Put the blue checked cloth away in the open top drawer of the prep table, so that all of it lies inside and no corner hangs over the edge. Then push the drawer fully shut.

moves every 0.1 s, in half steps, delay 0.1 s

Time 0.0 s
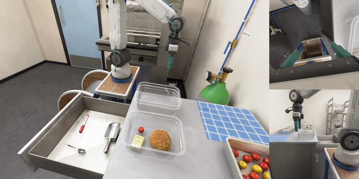C533 R558578444500600500479500402110

hold
R506500494
R511500483499504498495
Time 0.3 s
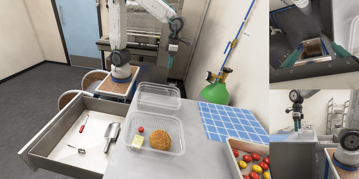C533 R558578444500600500479500402110

R525502465498508497500
R539504446497510495496
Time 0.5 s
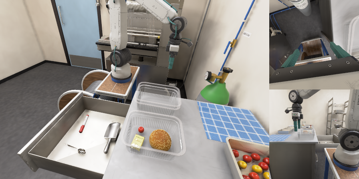C533 R560578441501600499477500403105

R552506430498512494500
R560504417497514492495
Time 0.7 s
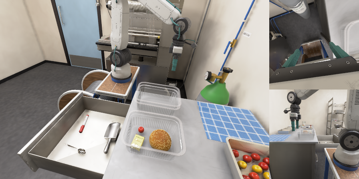C533 R565579435503600498473499404101

R566506411496516493500
R566506411496518493495
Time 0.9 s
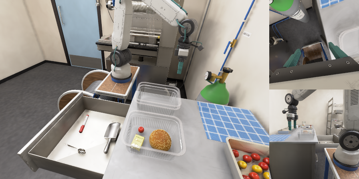C533 R572580425505600497467499406096

R565510409494518492500
R565512409494516492495
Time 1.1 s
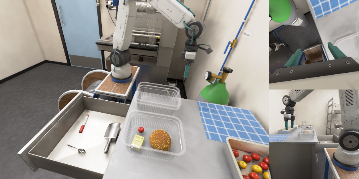C533 R579580415508600496461499408091

R566514411494516492500
R566518411494516492495
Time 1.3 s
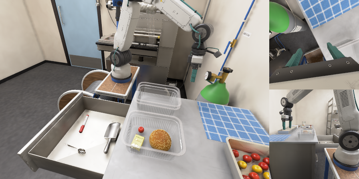C533 R587582405510599493455499411086

R564522412494516492500
R563526413494516492495
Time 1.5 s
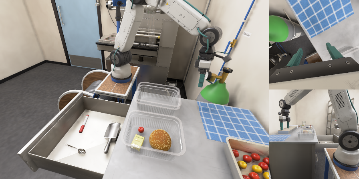C533 R594584395512599491449499414081

R563528413494518492500
R563532413494518492497
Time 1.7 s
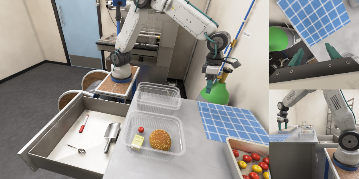C533 R601587385515598489444499417076

R558534421494516492500
R550532431494514492500
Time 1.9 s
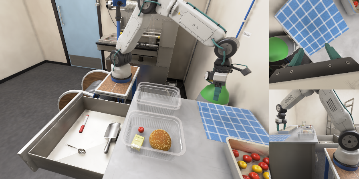C533 R608591376516598486438499421073

R540524447496510493500
R526516466498506497500
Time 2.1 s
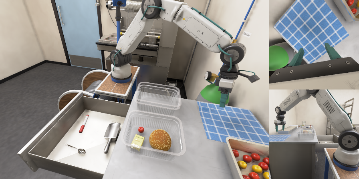C533 R613594369518597484435499424073

R512508482
hold
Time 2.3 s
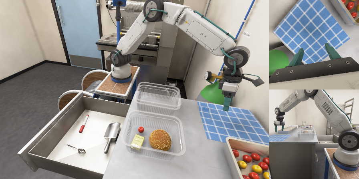C533 R615596365519597483433500426073

hold
hold
hold
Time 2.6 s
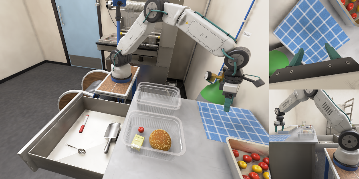C533 R615596365519597483433500426073

R506508498
R513518494
R522534486
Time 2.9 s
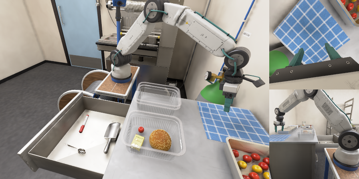C533 R616597365519597483433500426073

R528544481
R534556480
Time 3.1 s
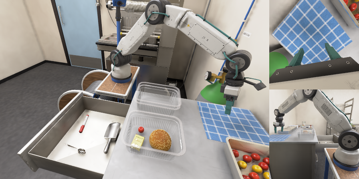C533 R618600363519597483433500426073

R534554482
R524546486
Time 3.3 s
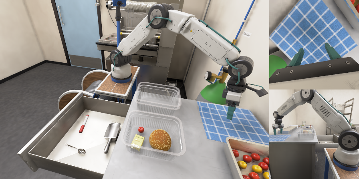C533 R622606361519597483433500426073

R514534493
R507526496
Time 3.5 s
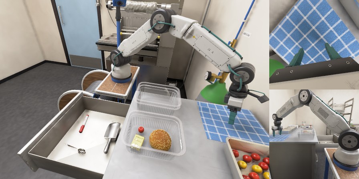C533 R625612360519597483433500426073

R503520498499500498490
R500512500
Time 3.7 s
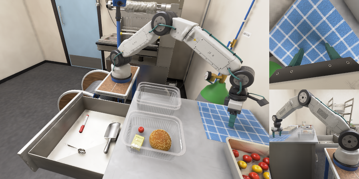C533 R626615359519597483433500426073

R500506500500500500481
R500504500
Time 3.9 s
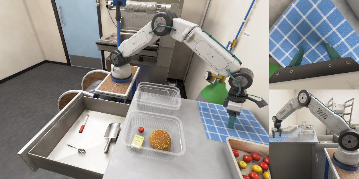C533 R626616359519597482433500426073

R500506500500500500490
R500506500500500500490
R498508501500500500490
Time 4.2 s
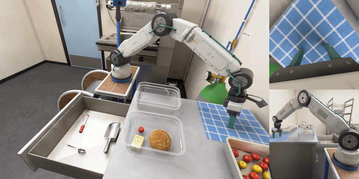C533 R626616359519597482433500426073

hold
R500510500501500502490
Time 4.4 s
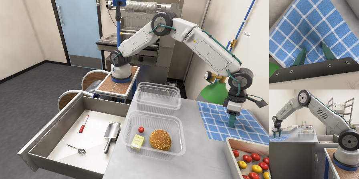C533 R626616359520596482433500426061

R500510500501500502490
R500512500500500500490
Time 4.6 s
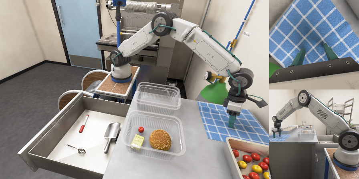C533 R626616359519597483433500426063

R500510500500500500490
hold
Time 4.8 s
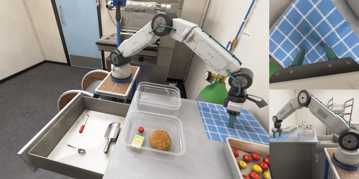C533 R626616359520596482433500426062

R501508502500500500490
R499508503500500500490
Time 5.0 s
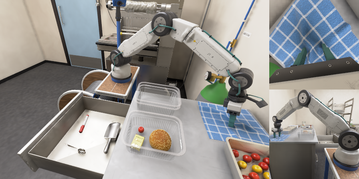C533 R626616359519596482433500426052

R498506501500500500490
R500506500501500502490
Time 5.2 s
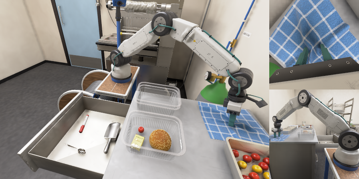C533 R626616359520596482433500426039

R500506500501500502490
R500506500500500500490
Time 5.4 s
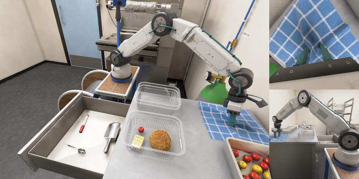C533 R626616359519597483433500426042

R500506500500500500490
R498506501500500500490
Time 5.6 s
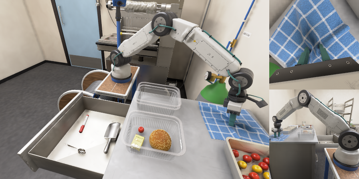C533 R626616359519597482433500426030

R498506501500500500490
R500506500500500500490
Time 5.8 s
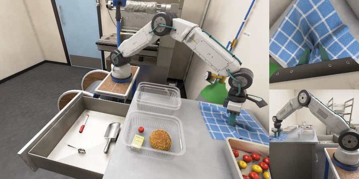C533 R626616359520596482433500426032

R500504500500500500490
R498502501
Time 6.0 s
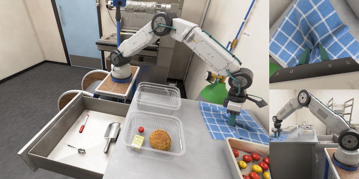C533 R626616359520596482433500426028

R498492501501500502490
R497478502501500502490
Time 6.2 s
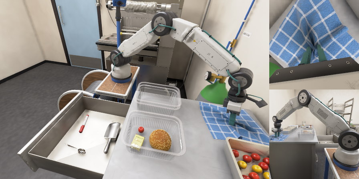C533 R625616359519597482433500426022

R493454500500500500490
R488432501
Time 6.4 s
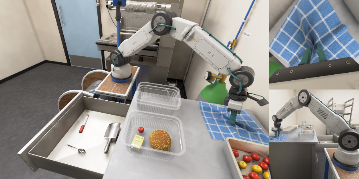C533 R625613359519597483433500426022

R484414501500500500482
R479404502
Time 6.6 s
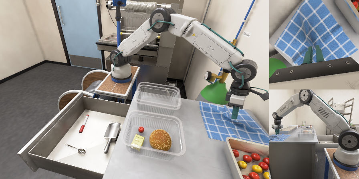C533 R624604359519597483433500426000

R473402499
R468404499
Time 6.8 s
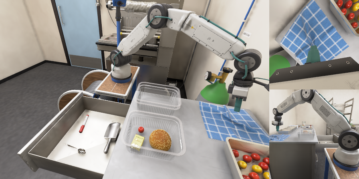C533 R621593359519597483433500425000

R462404501
R458406501
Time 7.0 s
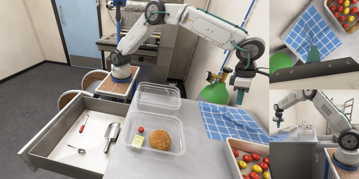C533 R617583359519597483433500426000

R453408502
R450412500
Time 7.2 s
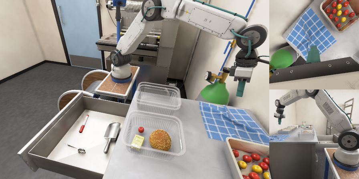C533 R612572359519597483433500425000

R442414500
R442420503
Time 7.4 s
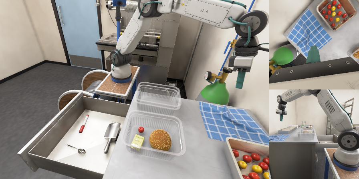C533 R606563359519597483433500426000

R445430503
R452444500
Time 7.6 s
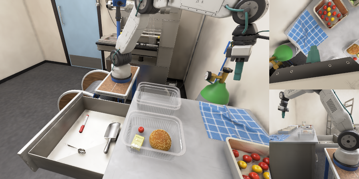C533 R600554360519597482433500426000

R466462499
R478476500
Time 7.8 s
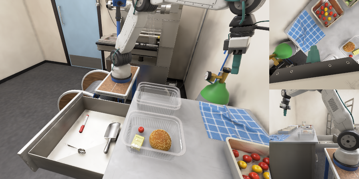C533 R595548360519597483433500426000

R491490501
hold
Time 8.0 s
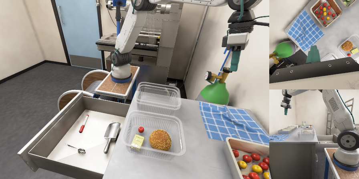C533 R593546360519597483433500426000

hold
hold
R507512500500500500510
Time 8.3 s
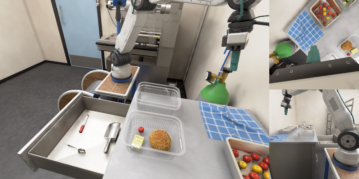C533 R593546360519597483433500426000

R516526502500500500518
R530548502
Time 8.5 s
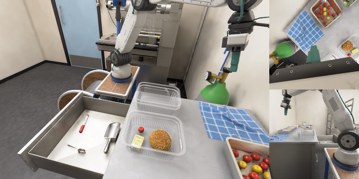C533 R594548360519597483433500426000

R543564503500500500535
R551580505
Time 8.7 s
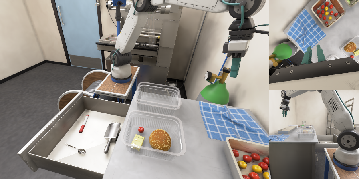C533 R598554360519597483433500426031

R554584505499500498516
R555588504
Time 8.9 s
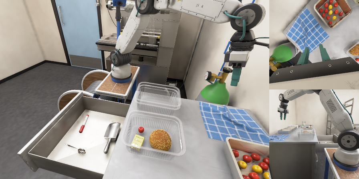C533 R604563360519597483433500426048

R554588502500500500517
R554590502
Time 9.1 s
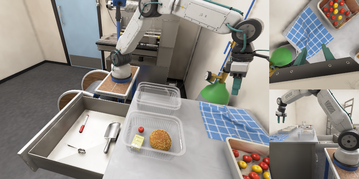C533 R610573361519597483433500426064

R549590501500500500503
R541594497
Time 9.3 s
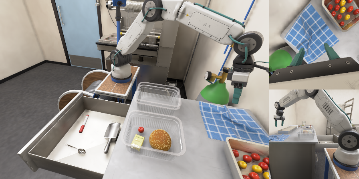C533 R616583361519597483433500426071

R534596494
R524596489
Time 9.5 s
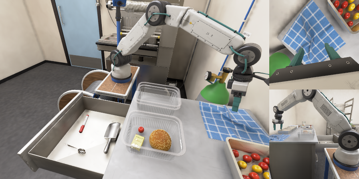C533 R620594360519597483433500426071

R517588489
R511570491
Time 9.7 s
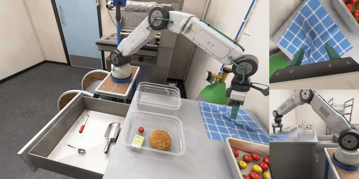C533 R623605359519597483433500426071

R507550496
R502536499
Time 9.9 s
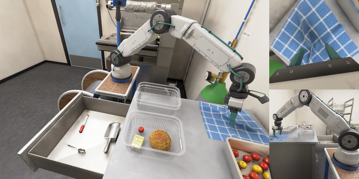C533 R624612358519597483433500426071

R500528500
R499516498
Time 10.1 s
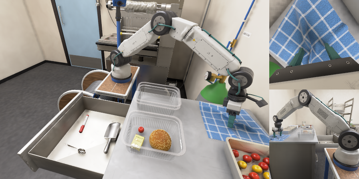C533 R624615358519597483433500426071

R500508500
R500508500
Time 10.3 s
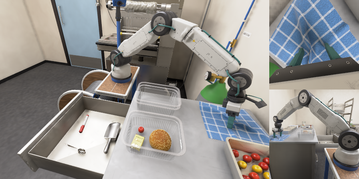C533 R624616358520597483433500425071

R500508500500500500490
R500508500500500500490
R500508500500500500490
hold
R500508500500500500490
